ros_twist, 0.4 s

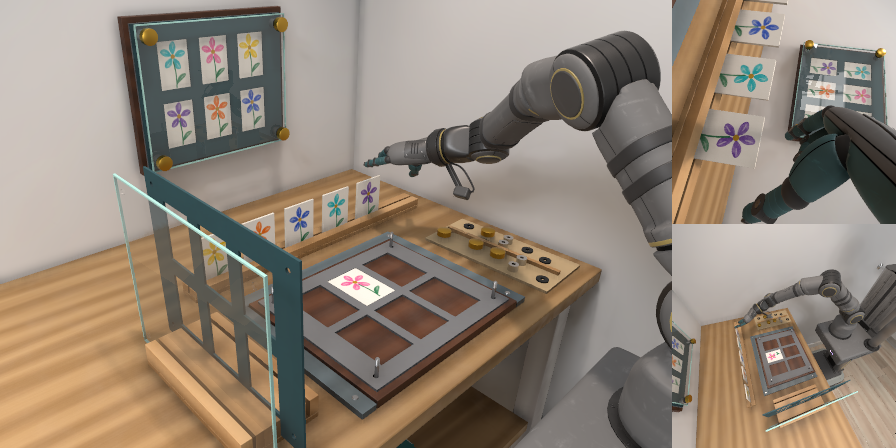R 655 -183 125, 69 -37 -62, 61 76 22, 54, tips 13 -6 104, 13 85 105, 5 36 62. Base. Camera 7 580 511, 64 -62 -45, -68 -73 2

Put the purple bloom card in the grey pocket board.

twist: {linear: {x: -0.007, y: 0.012, z: -0.037}, angular: {x: -0.43, y: -0.17, z: 0.81}}
gripper: {position: 0.054}
thumb: {thumb_x: 0.000, thumb_y: 0.000, thumb_z: 0.000}
index: {index_x: 0.000, index_y: 0.000, index_z: 0.000}
middle: {middle_x: 0.000, middle_y: 0.000, middle_z: 0.000}
cmd_vel: {linear: {x: 0.000, y: 0.000}, angular: {z: 0.000}}
